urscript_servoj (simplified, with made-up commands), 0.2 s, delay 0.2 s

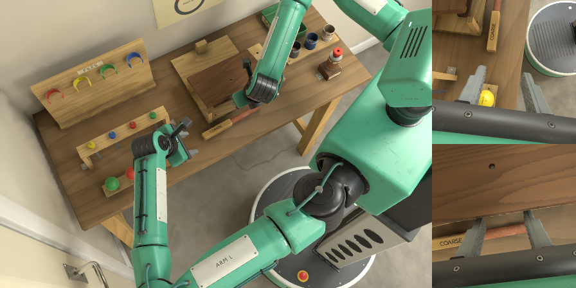R joints 93 9 -111 117 -116 86 -48, 462 11 90, 39 -15 -91, -34 -94 1, 53. L joints 75 74 -82 119 111 -65 105, 462 267 162, -5 -57 -82, -93 33 -17, 50. Torso joints 656. Base. Camera 101 572 1261, 25 -30 -92, -76 -65 0
right: servoj([1.6224, 0.1601, -1.9437, 2.0413, -2.0298, 1.5086, -0.8343])
right: rq_move(132)
left: servoj([1.3011, 1.2976, -1.4340, 2.0840, 1.9452, -1.1321, 1.8266])
left: rq_move(140)
set_torso([0.656])
set_base([0.000, 0.000, 0.0000])

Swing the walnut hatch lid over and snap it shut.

right: servoj([1.6500, 0.2206, -1.8209, 2.0389, -1.8222, 1.4856, -0.9496])
left: servoj([1.3014, 1.2967, -1.4339, 2.0838, 1.9450, -1.1324, 1.8274])
set_base([0.000, 0.000, 0.0001])
